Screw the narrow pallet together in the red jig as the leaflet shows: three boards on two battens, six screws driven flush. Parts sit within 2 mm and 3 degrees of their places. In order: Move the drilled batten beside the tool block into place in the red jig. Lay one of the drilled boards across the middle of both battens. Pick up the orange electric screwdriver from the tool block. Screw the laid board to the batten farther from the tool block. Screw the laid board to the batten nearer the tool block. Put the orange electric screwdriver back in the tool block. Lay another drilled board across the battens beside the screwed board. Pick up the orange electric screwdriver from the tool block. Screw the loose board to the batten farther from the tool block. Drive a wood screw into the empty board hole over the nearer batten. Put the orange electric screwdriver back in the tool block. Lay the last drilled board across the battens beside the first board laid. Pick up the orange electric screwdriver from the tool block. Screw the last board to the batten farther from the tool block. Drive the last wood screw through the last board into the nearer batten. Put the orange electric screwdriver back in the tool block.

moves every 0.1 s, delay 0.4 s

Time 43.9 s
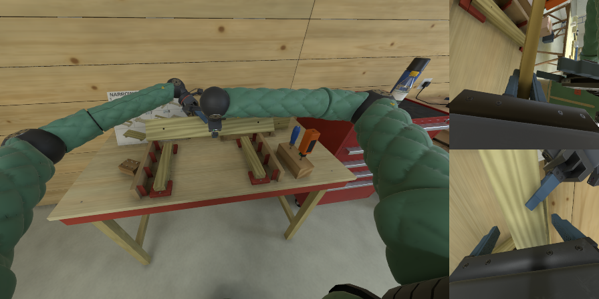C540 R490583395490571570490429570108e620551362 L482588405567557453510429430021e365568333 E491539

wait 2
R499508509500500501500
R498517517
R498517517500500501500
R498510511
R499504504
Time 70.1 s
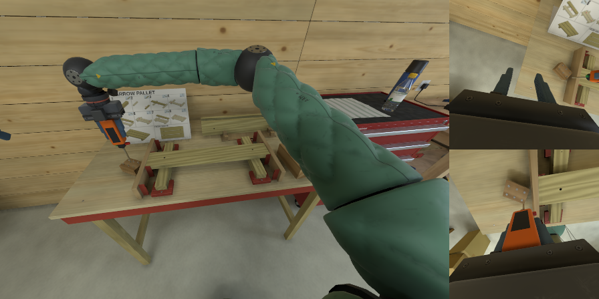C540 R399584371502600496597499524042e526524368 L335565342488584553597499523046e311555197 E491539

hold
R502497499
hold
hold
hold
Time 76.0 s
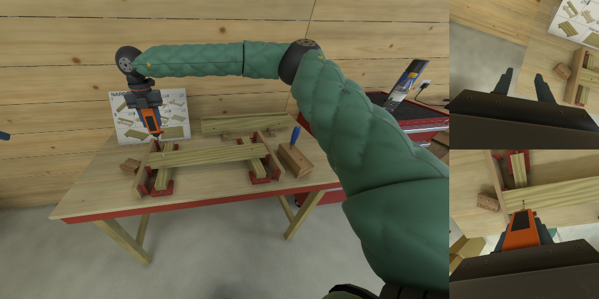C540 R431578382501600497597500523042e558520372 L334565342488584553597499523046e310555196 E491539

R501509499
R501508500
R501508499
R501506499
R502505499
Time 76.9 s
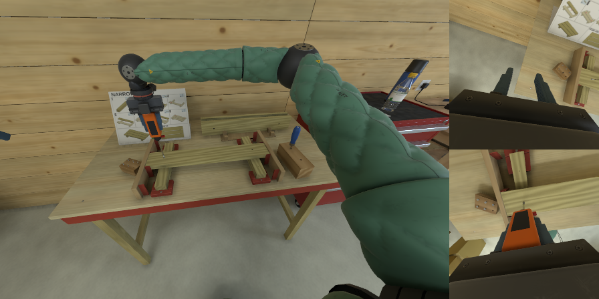C540 R431583382500600497597500523042e558523373 L334565342488584553597499523046e310555196 E491539

hold
hold
R502505499
hold
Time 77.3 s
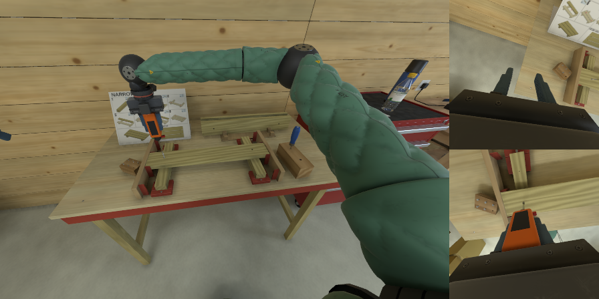C540 R431583383500600497597500523042e558523374 L334565343488584553597499523046e310555197 E491539

R501505499
R501505498
hold
R502505499
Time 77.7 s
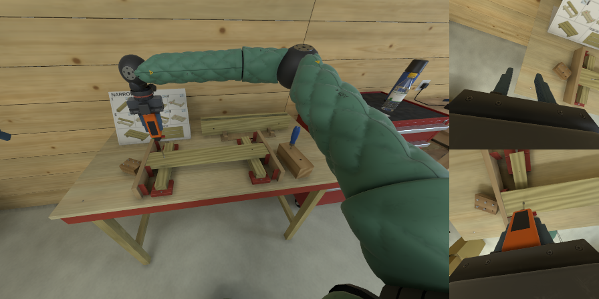C540 R431583383500600497597500523042e557523374 L334565343488584553597499523046e310555197 E491539

R502505499
hold
hold
R501505499
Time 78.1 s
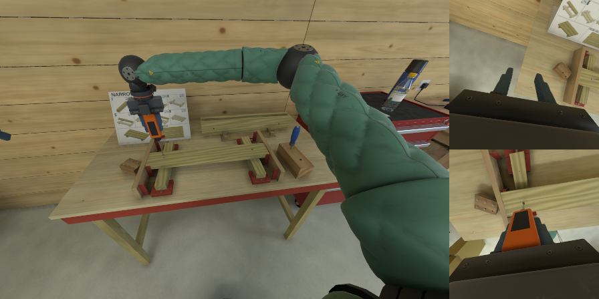C540 R431583383501600498597500523042e557523374 L334565343488584553597499523046e310555197 E491539

hold
hold
R502505498
hold
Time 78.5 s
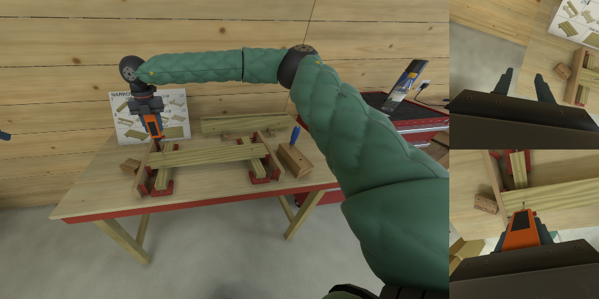C540 R431583383500600497597500523042e558523374 L334565343488584553597499523046e310555197 E491539

R502505499
R501505499
hold
R501506499
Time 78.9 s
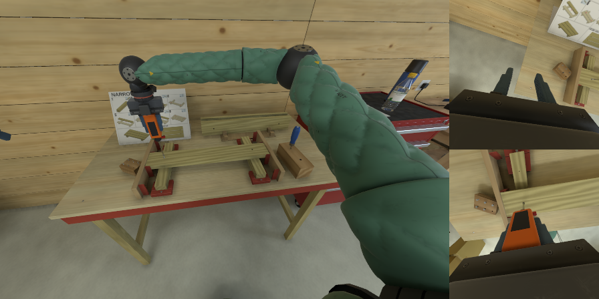C540 R431584383500600498597500523042e557523374 L334565343488584553597499523046e310555197 E491539

hold
hold
hold
hold
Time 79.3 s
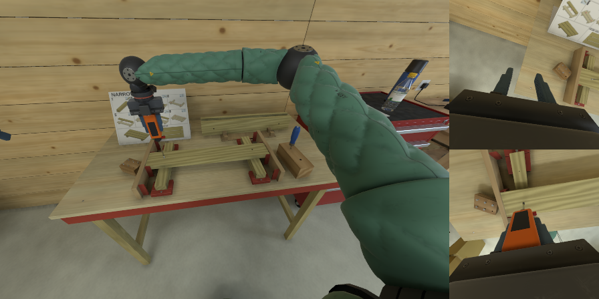C540 R431584383500600498597500523042e557523374 L334565343488584553597499523046e310555197 E491539

R502506498
hold
hold
R501506499
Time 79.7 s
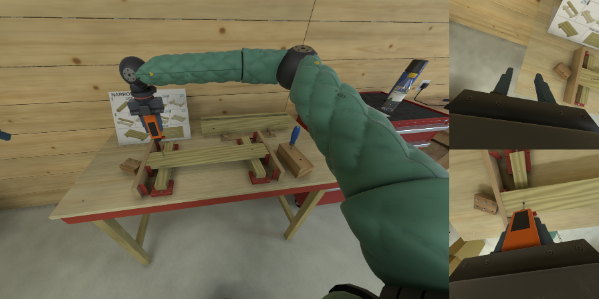C540 R431584383501600497597500524042e557524374 L334565343488584553597499523046e310555197 E491539

hold
hold
hold
R502506499
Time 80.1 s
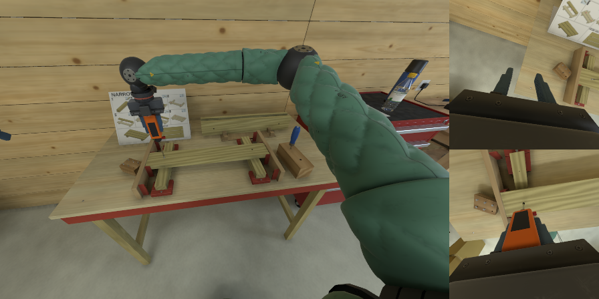C540 R431584383500600498597500524042e558524374 L334565343488584553597499523046e310555197 E491539

hold
hold
R501506498
hold
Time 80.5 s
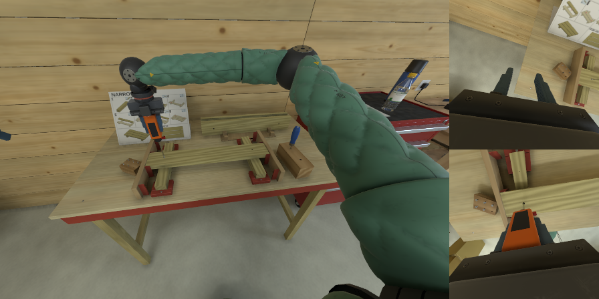C540 R431584383501600498597500524042e557524374 L334565343488584553597499523046e310555197 E491539

hold
R502506499
hold
hold
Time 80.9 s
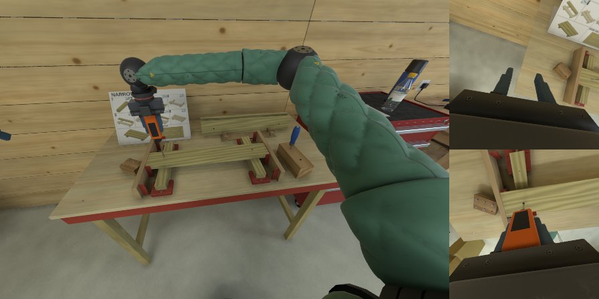C540 R431585383500600497597500524042e557524374 L334565343488584553597499523046e310555197 E491539

hold
R501507499
R501508499
hold
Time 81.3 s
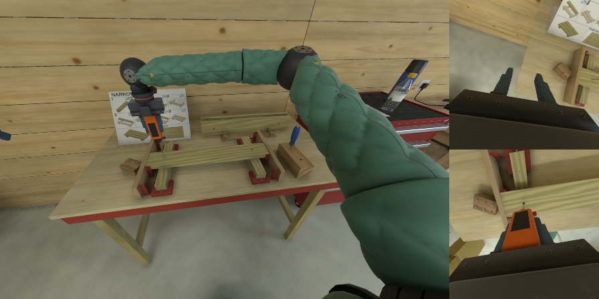C540 R431585383500600498597500524042e558524374 L334565343488584553597499523046e310555197 E491539

R502509498
hold
hold
hold
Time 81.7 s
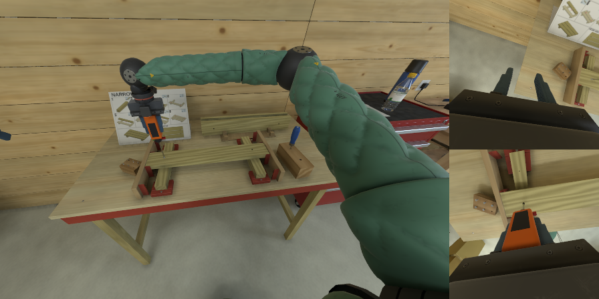C540 R431585383500600497597500524042e557524374 L334565343488584553597499523046e310555197 E491539

R501508499
R501508499
hold
R502508499
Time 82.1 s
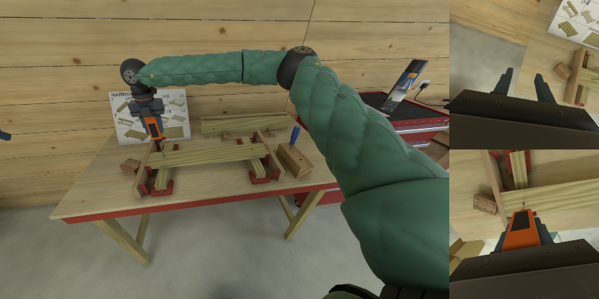C540 R431585383500600498597500524042e557524374 L334565343488584553597499523046e310555197 E491539

hold
R502508499
R501509498
hold
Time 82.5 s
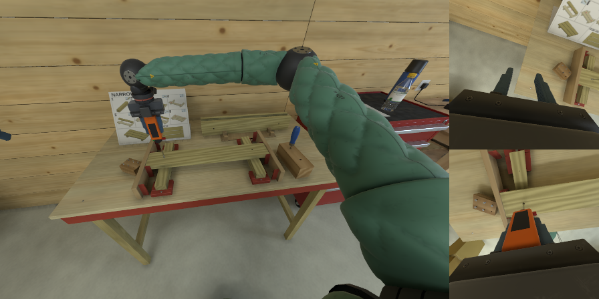C540 R431586383501600498597500524042e557524374 L334565343488584553597499523046e310555197 E491539

hold
hold
R502509499
hold
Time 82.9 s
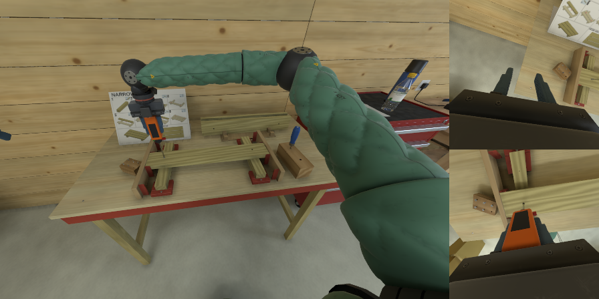C540 R431586383500600498597500524042e557525374 L334565343488584553597499523046e310555197 E491539

hold
hold
hold
R501509499
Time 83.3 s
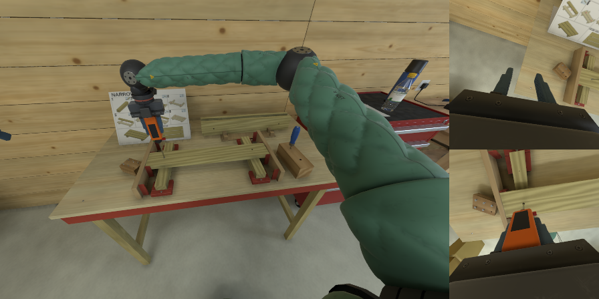C540 R431586383501600498597500524042e557525374 L334565343488584553597499523046e310555197 E491539

hold
hold
R502509498
hold
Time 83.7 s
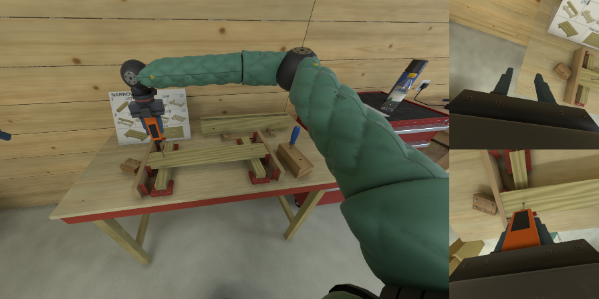C540 R431586383500600498597500524042e557525374 L334565343488584553597499523046e310555197 E491539

hold
R501509499
hold
R502509499
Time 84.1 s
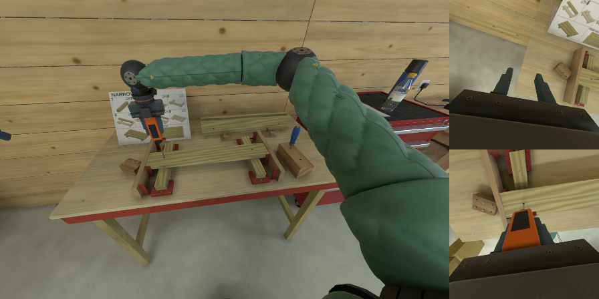C540 R431586383501600498597500524042e557525374 L334565343488584553597499523046e310555197 E491539

hold
R502509499
hold
R501510498
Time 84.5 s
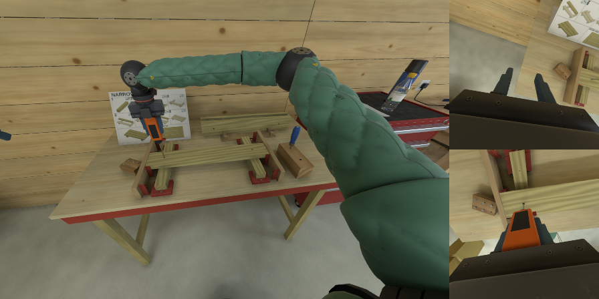C540 R431587383501600498597500524042e557525374 L334565343488584553597499523046e310555197 E491539

hold
hold
R502510499
hold
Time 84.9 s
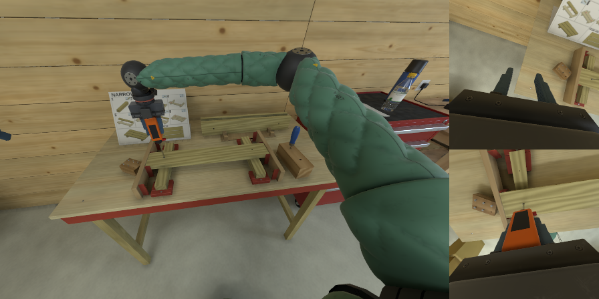C540 R431587383500600498597500524042e557525374 L334565343488584553597499523046e310555197 E491539

hold
hold
R501510499
hold
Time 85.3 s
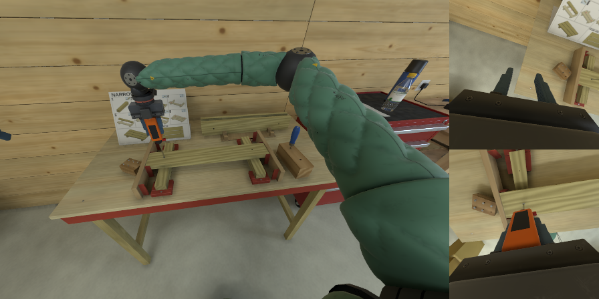C540 R431587383501600498597500524042e557525374 L334565343488584553597499523046e310555197 E491539

hold
R502510498
hold
R502510499
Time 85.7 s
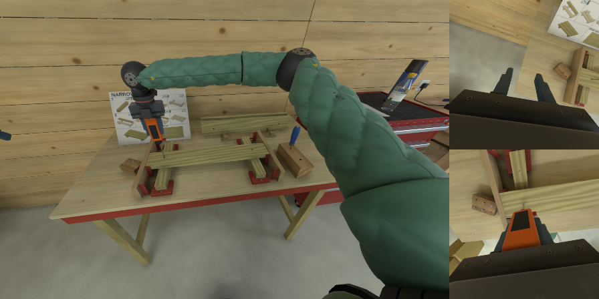C540 R431587383501600498597500524042e557525374 L334565343488584553597499523046e310555197 E491539

hold
hold
hold
R502511498
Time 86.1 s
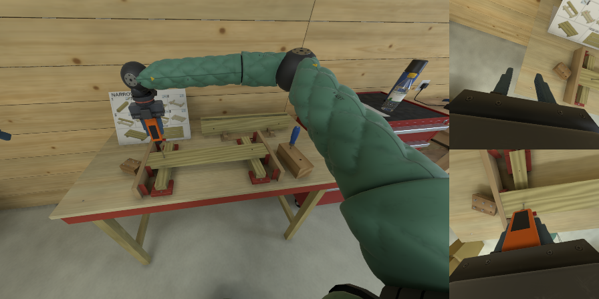C540 R431587383500600498597500524042e557525374 L334565343488584553597499523046e310555197 E491539

R502512498
hold
R501512499
R501513499
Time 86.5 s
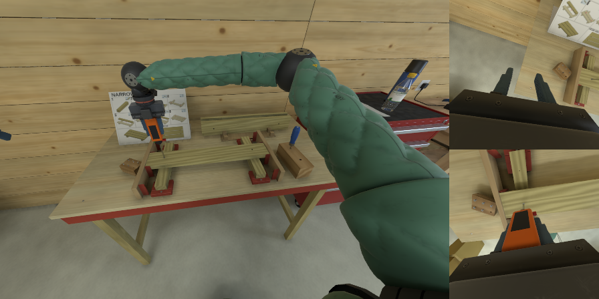C540 R431587383500600498597500524042e557525374 L334565343488584553597499523046e310555197 E491539

hold
hold
hold
hold
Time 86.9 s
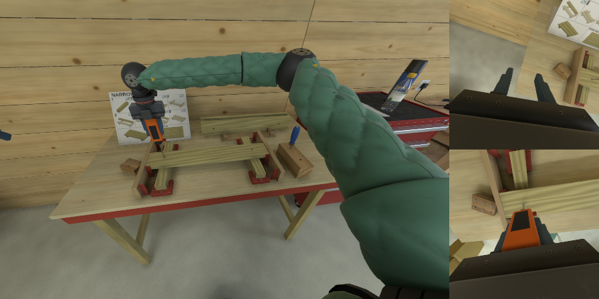C540 R431588383500600498597500524042e557526375 L334565343488584553597499523046e309555197 E491539

R502513499
hold
hold
hold
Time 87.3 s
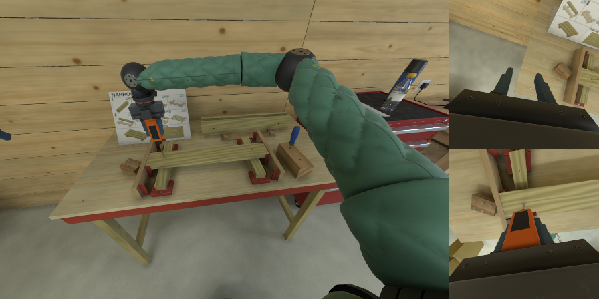C540 R431588383501600498597500525042e557526375 L334565343488584553597499523046e309555197 E491539

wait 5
R502504499
R501495499
R499483498
R493473496
R477477491
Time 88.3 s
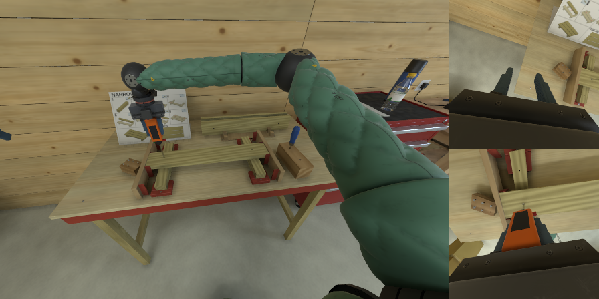C540 R431588383501600498597500525042e557526375 L334565343488584553597499523046e309555198 E491539

R461489488
R451497488
R449498489500500500500
R453500489
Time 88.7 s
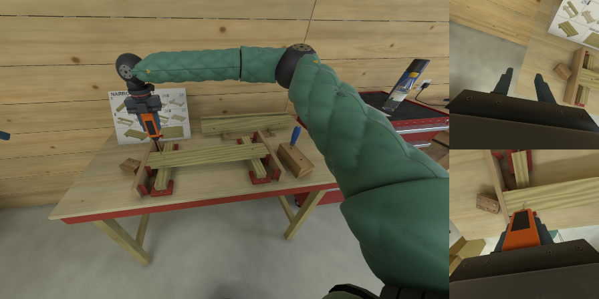C540 R428581382500600497597500523042e556523373 L334565342488584553597499523046e310555196 E491539

R459502490
R465503491
R473503493
R482503495
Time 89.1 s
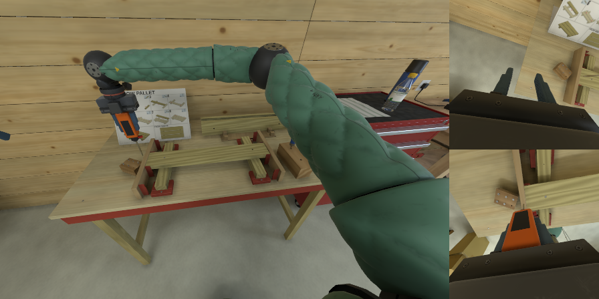C540 R408580377502600496597499523042e537522370 L334565342488584553597499523046e310555196 E491539

R489503496
R496502498
hold
R501498499
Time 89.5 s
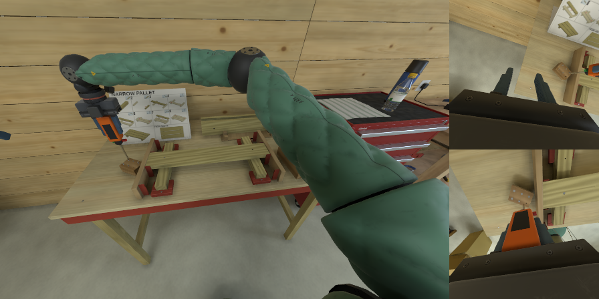C540 R394582374501600496597500523042e521524367 L335565342488584553597499523046e310555197 E491539

hold
hold
hold
hold
hold
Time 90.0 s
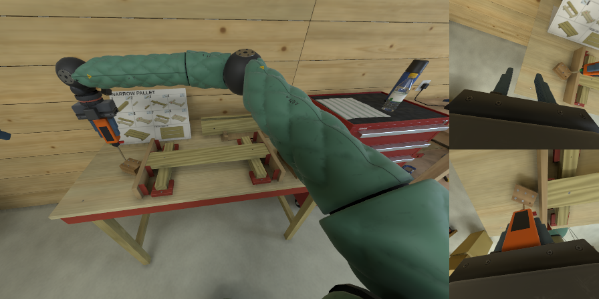C540 R391584374501600497597500523042e518525366 L335565342488584553597499523046e310555197 E491539

R501503500
R500509501
R500512502
R500512502
R500508500
R501505499
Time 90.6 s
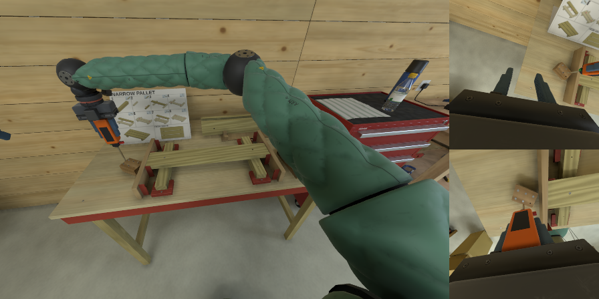C540 R391585374501600497597500523042e518526366 L335565342488584553597499523046e310555197 E491539

R501503499
R502503499
R501502499
R501502499
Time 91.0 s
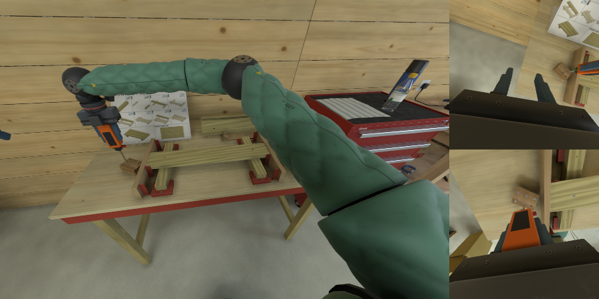C540 R391591375501600497597500523042e517529366 L335565342488584553597499523046e310555196 E491539

hold
hold
R501486499
R502469499
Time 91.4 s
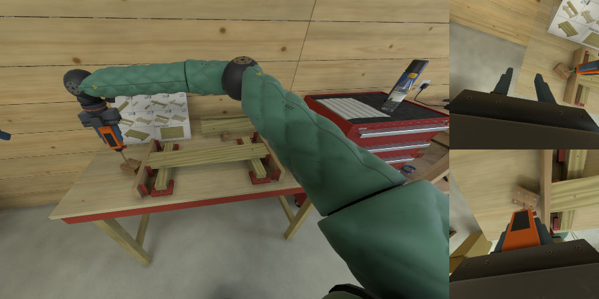C540 R390592375501600497597500523042e517529367 L335565342488584553597499523046e310555197 E491539

R503457500
R509460500
R526469502
R544479506
